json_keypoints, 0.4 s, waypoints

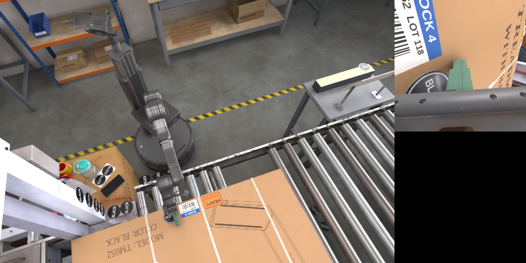R 769 -463 888, 65 -36 -67, 59 -32 74, 0. Base. Camera 1046 -506 2158, -38 34 -86, 73 68 -6
{"arm": {"points": [691.5, -419.8, 968.1, 763.4, -460.2, 880.4, 775.1, -466.7, 895.3]}, "base": [0.0, 0.0, 0.000]}

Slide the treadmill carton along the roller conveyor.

{"arm": {"points": [683.3, -435.2, 954.3, 755.0, -475.6, 866.4, 766.7, -482.0, 881.2]}, "base": [-0.2, 0.2, 0.001]}
